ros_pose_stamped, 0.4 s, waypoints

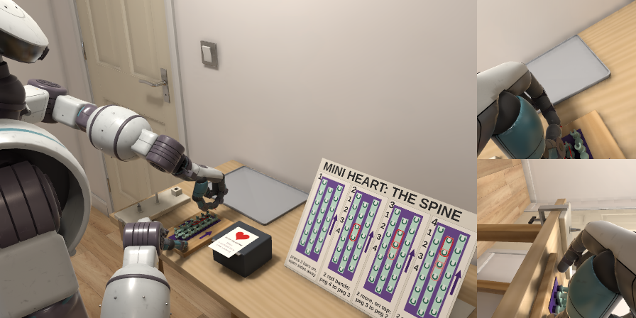R 463 191 29, 76 20 -62, -21 98 7, 43, tips 13 15 151, 21 103 153, 8 55 93. L 627 232 54, 5 -5 -100, -97 -22 -4, 0, tips 24 -48 134, 28 -63 135, 9 -55 85. Camera 20 -893 832, 48 76 -44, 83 -55 -5
right_pose: {position: {x: 0.4626, y: 0.1909, z: 0.0292}, orientation: {x: -0.079, y: 0.896, z: 0.076, w: 0.430}}
right_gripper: {position: 0.0432}
right_thumb: {thumb_x: 0.0130, thumb_y: 0.0152, thumb_z: 0.1512}
right_index: {index_x: 0.0214, index_y: 0.1031, index_z: 0.1532}
right_middle: {middle_x: 0.0083, middle_y: 0.0545, middle_z: 0.0932}
left_pose: {position: {x: 0.6267, y: 0.2319, z: 0.0536}, orientation: {x: 0.780, y: -0.625, z: 0.036, w: 0.001}}
left_gripper: {position: 0.0000}
left_thumb: {thumb_x: 0.0237, thumb_y: -0.0483, thumb_z: 0.1337}
left_index: {index_x: 0.0280, index_y: -0.0631, index_z: 0.1352}
left_middle: {middle_x: 0.0087, middle_y: -0.0546, middle_z: 0.0846}

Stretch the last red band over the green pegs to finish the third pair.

right_pose: {position: {x: 0.4640, y: 0.1899, z: 0.0140}, orientation: {x: -0.085, y: 0.901, z: 0.066, w: 0.420}}
right_gripper: {position: 0.0416}
right_thumb: {thumb_x: 0.0241, thumb_y: 0.0152, thumb_z: 0.1522}
right_index: {index_x: 0.0270, index_y: 0.0993, index_z: 0.1540}
right_middle: {middle_x: 0.0082, middle_y: 0.0542, middle_z: 0.0932}
left_pose: {position: {x: 0.6195, y: 0.2323, z: 0.0411}, orientation: {x: 0.780, y: -0.625, z: 0.035, w: 0.002}}
left_thumb: {thumb_x: 0.0244, thumb_y: -0.0531, thumb_z: 0.1316}
left_index: {index_x: 0.0291, index_y: -0.0597, index_z: 0.1332}
left_middle: {middle_x: 0.0087, middle_y: -0.0546, middle_z: 0.0848}
